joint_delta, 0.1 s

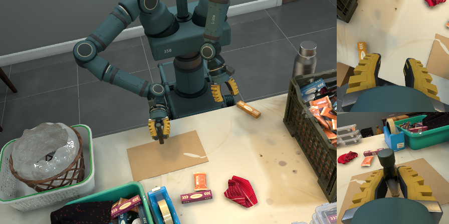R joints 61 83 49 114 -18 -65 109, 626 -248 83, 96 -13 -24, -13 -99 0, 15. L joints -29 50 -11 118 -107 30 -44, 553 45 139, 54 16 -83, 25 -97 -2, 45. Torso joints 112. Camera 1559 -279 1164, -69 6 -72, 20 97 -12

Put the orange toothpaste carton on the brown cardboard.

R523503506465504497513491 L534530508551360602696511
